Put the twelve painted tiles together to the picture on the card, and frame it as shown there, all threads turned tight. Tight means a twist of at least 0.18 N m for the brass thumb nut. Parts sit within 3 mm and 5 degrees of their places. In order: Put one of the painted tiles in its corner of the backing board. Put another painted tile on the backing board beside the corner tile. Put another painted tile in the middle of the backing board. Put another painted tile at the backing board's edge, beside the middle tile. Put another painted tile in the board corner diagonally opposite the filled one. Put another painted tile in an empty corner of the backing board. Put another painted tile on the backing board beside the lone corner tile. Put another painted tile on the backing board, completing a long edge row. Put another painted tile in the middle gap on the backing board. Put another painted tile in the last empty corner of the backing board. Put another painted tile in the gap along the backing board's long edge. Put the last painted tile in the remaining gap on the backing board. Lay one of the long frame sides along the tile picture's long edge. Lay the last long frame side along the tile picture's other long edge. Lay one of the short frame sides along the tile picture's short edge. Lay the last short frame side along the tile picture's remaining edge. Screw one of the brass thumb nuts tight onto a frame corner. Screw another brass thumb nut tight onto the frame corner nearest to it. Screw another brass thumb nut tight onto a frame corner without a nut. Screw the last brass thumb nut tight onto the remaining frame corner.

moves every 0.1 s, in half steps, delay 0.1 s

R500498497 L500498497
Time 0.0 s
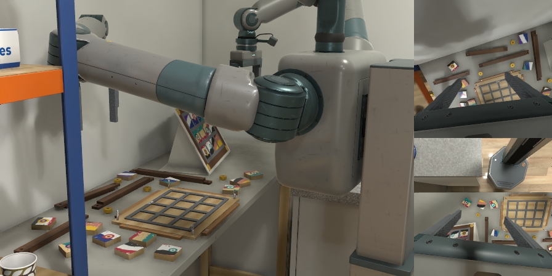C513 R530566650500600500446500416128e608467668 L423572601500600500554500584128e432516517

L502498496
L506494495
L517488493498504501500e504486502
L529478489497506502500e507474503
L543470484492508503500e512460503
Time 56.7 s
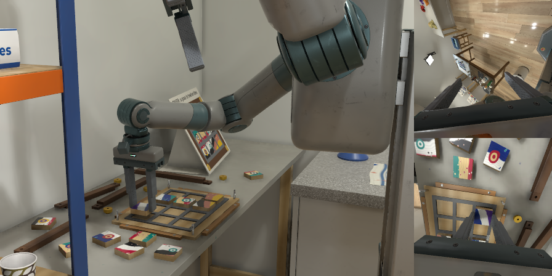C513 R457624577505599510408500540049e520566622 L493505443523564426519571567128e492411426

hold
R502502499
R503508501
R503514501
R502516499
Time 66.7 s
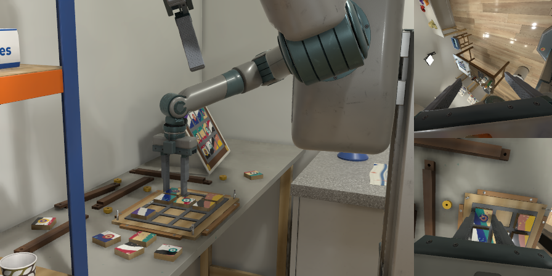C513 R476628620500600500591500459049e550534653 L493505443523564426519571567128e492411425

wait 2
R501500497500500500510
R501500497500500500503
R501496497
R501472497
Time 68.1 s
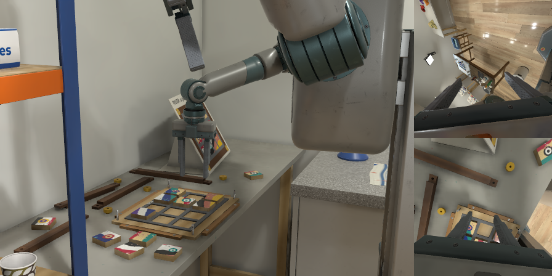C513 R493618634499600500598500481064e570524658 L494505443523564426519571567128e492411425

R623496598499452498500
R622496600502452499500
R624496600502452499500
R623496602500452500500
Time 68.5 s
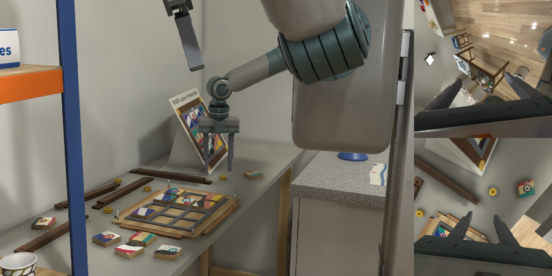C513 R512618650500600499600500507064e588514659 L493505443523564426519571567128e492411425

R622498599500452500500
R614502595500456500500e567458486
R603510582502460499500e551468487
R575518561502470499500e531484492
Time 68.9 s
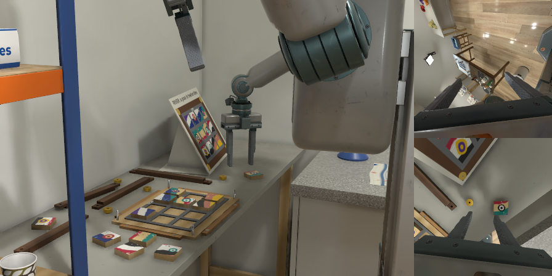C513 R531619666500600499594500533064e602505657 L493505443523564426519571567128e492411425

R551526538502480499500e512498498
R528526520
R513522508
hold
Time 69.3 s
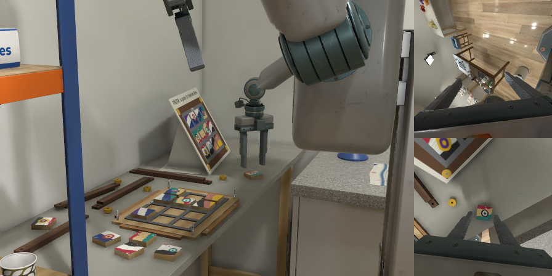C513 R541622674500600500589500545064e606503655 L493505443523564426519571567128e492411425

R501506497
hold
hold
hold
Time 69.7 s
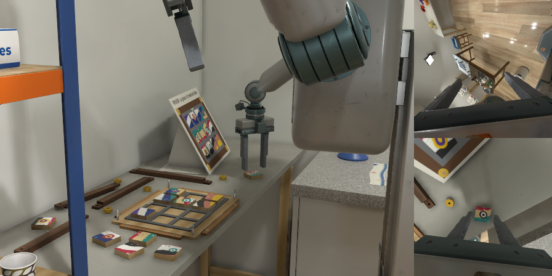C513 R541624675500600500589500546064e605504656 L493505443523564426519571567128e492411425

hold
R501512496
R503524495
R503530495
R503528495
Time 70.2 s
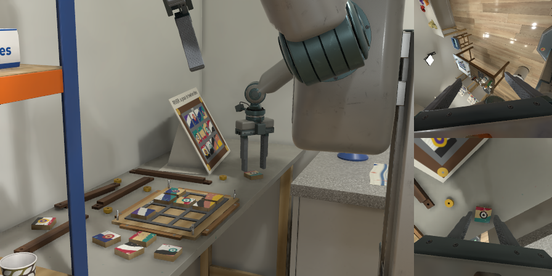C513 R541626674500600500589500546064e604505656 L493505443523564426519571567128e492411425

R501518497
R501508497500500500460
R501502497501500502460
R501500497501500502460
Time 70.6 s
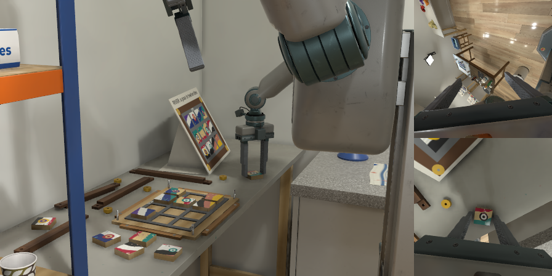C513 R541630674500600500589500546060e603506656 L493505443523564426519571567128e492411425

R501498497500500500490
R501494497500500500490
R501478497500500500490
R497454492500504500500
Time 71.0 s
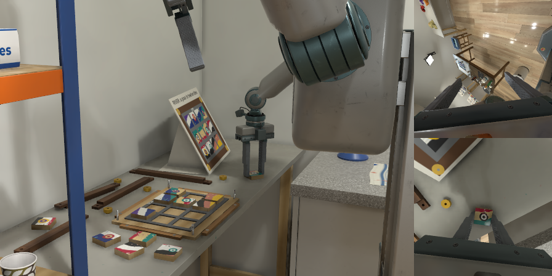C513 R541630674500600500589500546049e603506656 L493505443523564426519571567128e492411425

R484430472500518500500
R466418444500536500500
R442434410500558500500
R426458386500576500500
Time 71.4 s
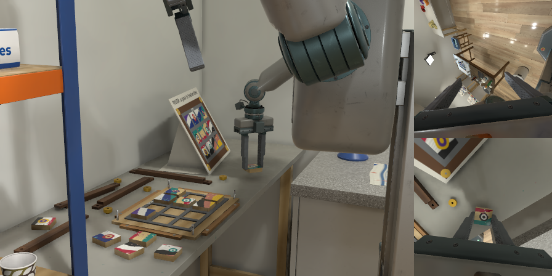C513 R539622671500600500592500538049e606503655 L493505443523564426519571567128e492411425

R416480370500586500500
R411490365500592500500
R409494362498594501500
R409496362498594501500
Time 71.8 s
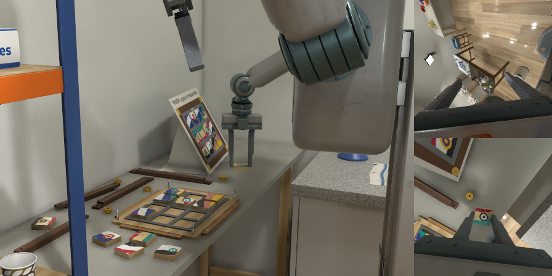C513 R526617652500600501600500496049e600507657 L493505443523564426519571567128e492411425

R411496359500594500500
R411496359500594500500e384562507
R411498359500594500500e374566500
R409498360500594500500
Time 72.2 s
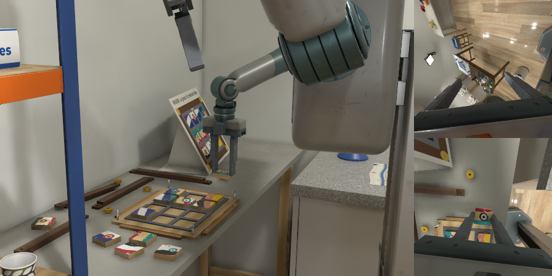C513 R512616630500600500585500447049e585517659 L493505443523564426519571567128e492411425

R409498360500594500500
R411496359500594500500
R411496359500596500500
R411496359500596500500
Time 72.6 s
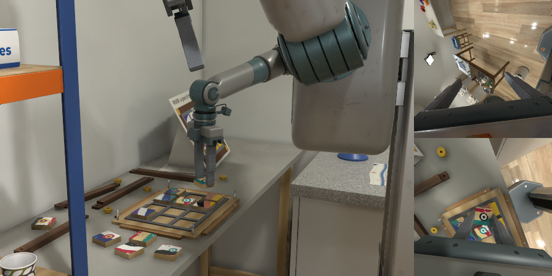C513 R497617609500600500548500412049e563528657 L493505443523564426519571567128e492411425

R409498360501596502500
R411500361501594502500e356568428
R416506368499588503500
R425516382499578503500
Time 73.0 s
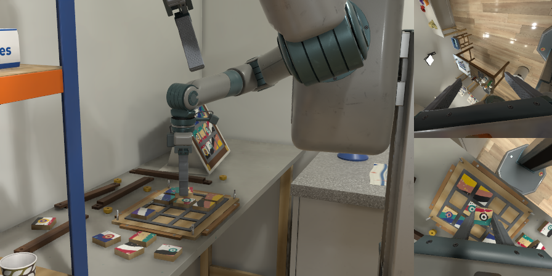C513 R483617587501600500498500400049e540540648 L493505443523564426519571567128e492411425

R445528411498558501500
R468536443500538500500
R486532471
R494524487
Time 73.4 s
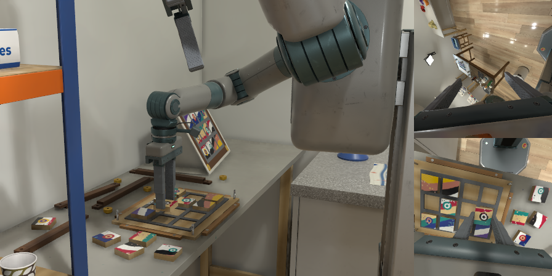C513 R472620571501600500463500407049e525549637 L493505443523564426519571567128e492411426

R498514494
R501508497
hold
hold
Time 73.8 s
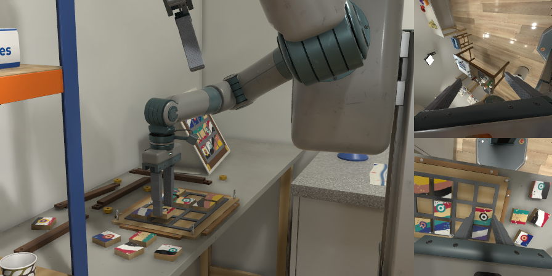C513 R471624570500600500460500408049e525551636 L493505443523564426519571567128e492411425

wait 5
R502498499
hold
hold
R502504499
R500510500
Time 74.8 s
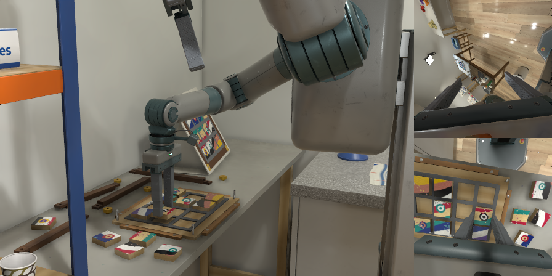C513 R472624570500600500460500408049e525551636 L493505443523564426519571567128e492411425

R499514498
R499516498
R501516497
R501514497
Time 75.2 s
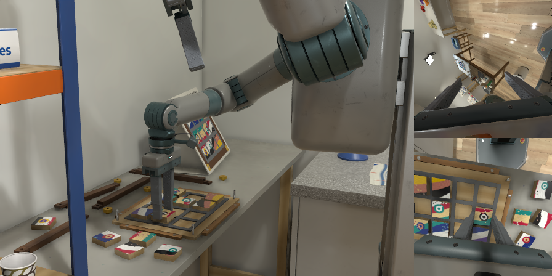C513 R471627570500600500460500408049e525552635 L493505443523564426519571567128e492411425

hold
hold
hold
hold
R502502499500500500510
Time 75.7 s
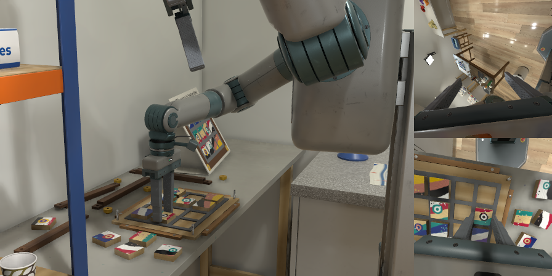C513 R471628570500600500460500408049e525553635 L493505443523564426519571567128e492411425

R502502499500500500503
R502496499
R502472499
R498448494500502500500
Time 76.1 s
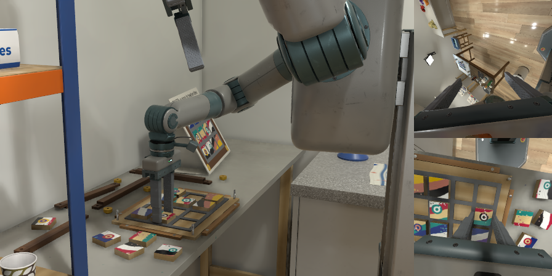C513 R471628570500600500460500408052e525553635 L493505443523564426519571567128e492411425

R474440473500508500500
R446446446500514500500e427486459
R417464422500518500500e403498431
R401478406502522499512
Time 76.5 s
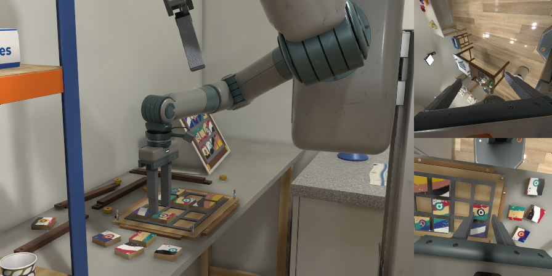C513 R468621567500600500457500410052e521551634 L494505443523564426519571567128e492411425

R395490400502524499500
R394494398500524500500
R403504406501522502500
R415512417501520502500
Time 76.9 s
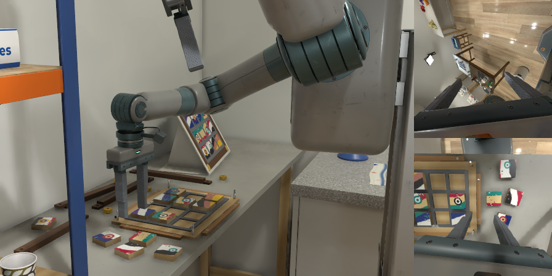C513 R452618553501600500446501416064e504552619 L493505443523564426519571567128e492411425

R438520441501514502500
R460526463
R482524483499504503500
R494520494
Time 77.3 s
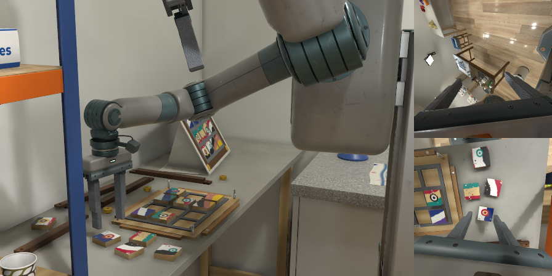C513 R441621542501600501439501421064e495554606 L493505443523564426519571568128e493411425

R499512498
R502508499
hold
hold
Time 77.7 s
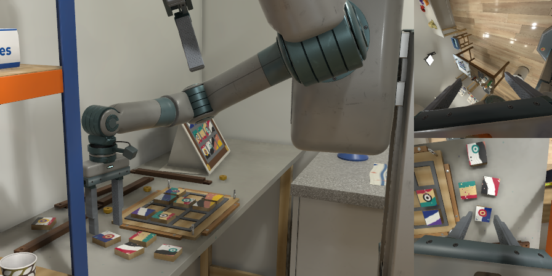C513 R439624541500600500438500422064e495556604 L493505443523564426519571567128e493411425

hold
hold
R502512499
R502526499
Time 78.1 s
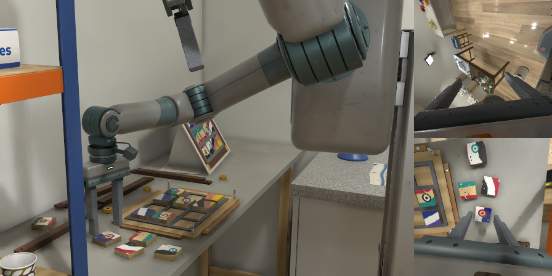C513 R439624541500600500438500421064e495556604 L493505443523564426519571568128e493411425

R502532499
R502528499
R502518499
R502510499501500502460
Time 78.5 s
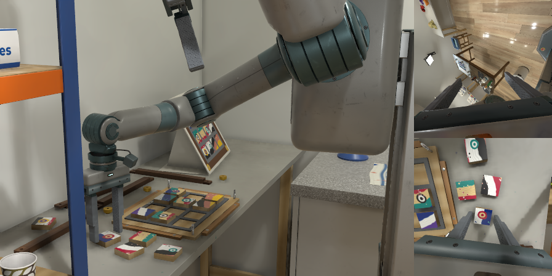C513 R439629541500600500438500421064e496558604 L493505443523564426519571568128e493411425

R502504499501500502460
R502500499500500500460
R502500499500500500490
R502496499500500500490
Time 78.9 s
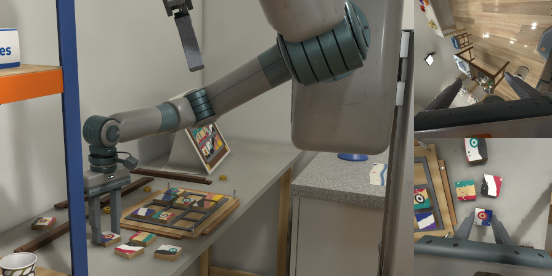C513 R439630541500600500438500421049e496559603 L493505443523564426519571568128e493411425

R502478499500500500490e492486503
R504456505500496500500e491474511
R515430527500472500500e498456537
R529418556500442500500e511444566
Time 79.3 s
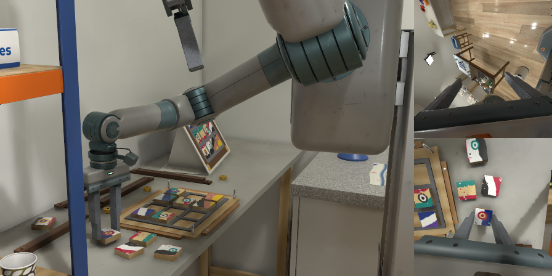C513 R439626541500600500439500421049e496557604 L493505443523564426519571568128e493411425

R547434590500408500500e534438594
R560458615499382498500
R567480630499366498500
R568492635501362497500
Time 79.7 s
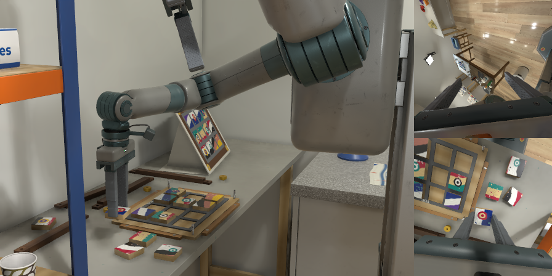C513 R446617555499600500485500401049e500548617 L493505443523564426519571568128e493411425

R567494631500362500500e583436603
R567498630502364499500e585432596
R564504622500368500500
R561514614499376498500
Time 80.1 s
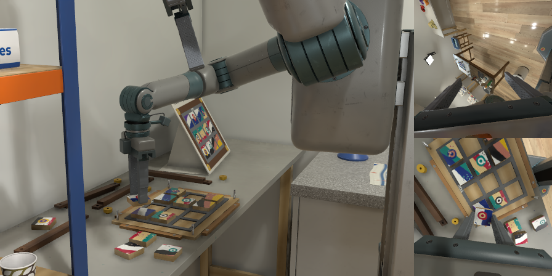C513 R456617576499600500557500418049e514539634 L493505443523564426519571567128e493411425

R549526589499404498500
R532534559502436499500
R516534530502466499500
R508526512
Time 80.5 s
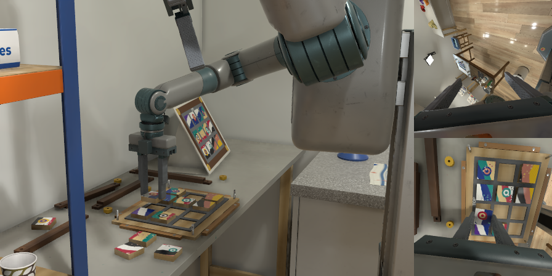C513 R463621590500600499589500455049e525534644 L494505443523564426519571567128e492411425

R503516503
R502508499501498502500
hold
hold
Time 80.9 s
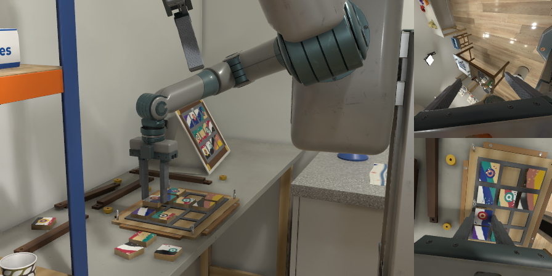C513 R463624591500600500591500459049e527535644 L493505443523564426519571567128e492411425

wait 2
R501498497
hold
R501500497
R501504497
R501510497
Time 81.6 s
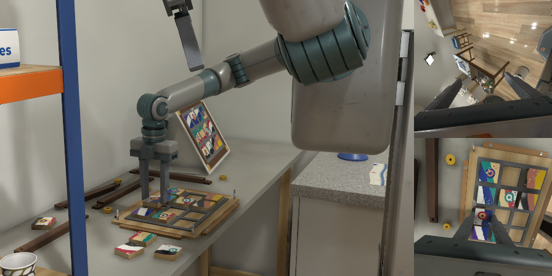C513 R463624591500600500591500459049e527535644 L493505443523564426519571567128e492411425

R501514497
R501516497
R501516497
R501512497
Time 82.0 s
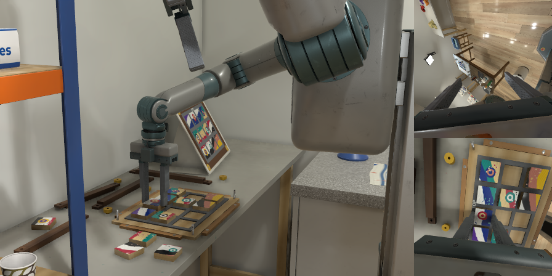C513 R463626591500600500591500459049e527536643 L493505443523564426519571567128e492411425

hold
hold
hold
hold
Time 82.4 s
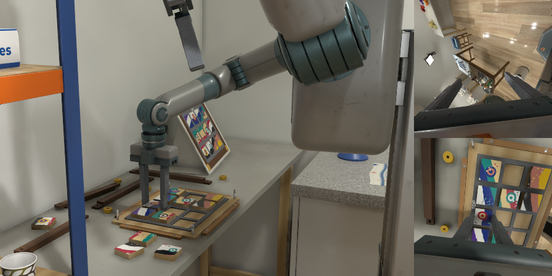C513 R463628591500600500591500459049e527537643 L493505443523564426519571567128e492411425

R501498497
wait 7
R501498497500500500510
R501498497500500500503
R501496497
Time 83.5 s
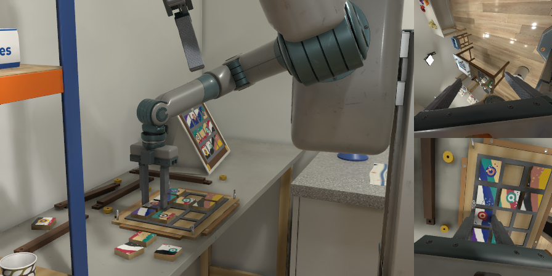C513 R463628591500600500591500459050e527537643 L493505443523564426519571567128e492411425

R501478497
R503456495
R501444464
R499446422
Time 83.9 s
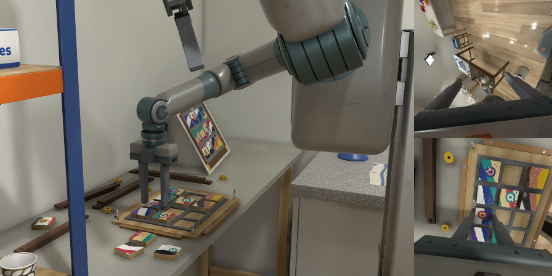C513 R463626591500600500591500459052e527536644 L493505443523564426519571567128e492411425

R497462379500498500500
R495476354500498500512
R495488339e402526421
R495494335
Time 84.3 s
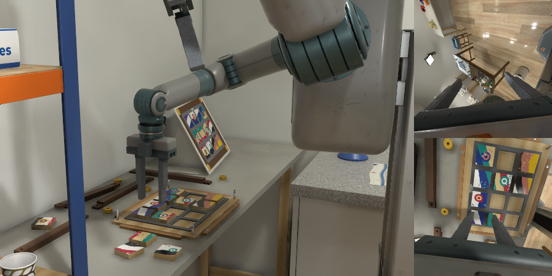C513 R463619576500600500591500459064e518537639 L493505443523564426519571567128e492411425

R495502341
R498510355
R498520387
R500526424
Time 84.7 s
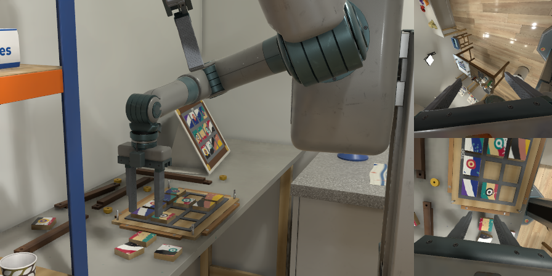C513 R462619551500600500592500460064e503542624 L493505443523564426519571567128e493411425

R501526458
R502522480
R502516493
hold
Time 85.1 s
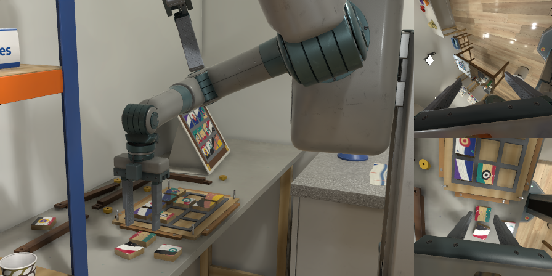C513 R461623541500600500592500460064e499546617 L493505443523564426519571568128e493411425

hold
hold
hold
R502512499
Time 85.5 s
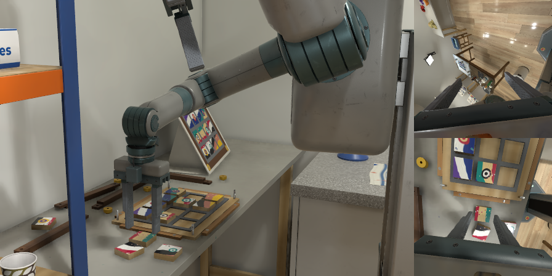C513 R461624541500600500592500460064e499547617 L493505443523564426519571567128e493411425

R502526499
R502532499
R502530499
R502520499
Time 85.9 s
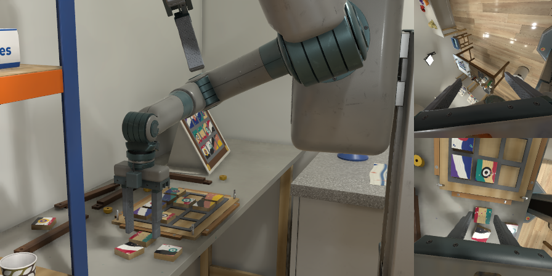C513 R461628541500600500592500460064e500548616 L493505443523564426519571567128e493411425

R502510499500498500460
R502502499500498500460
R502500499500500500460
R502498499500500500490
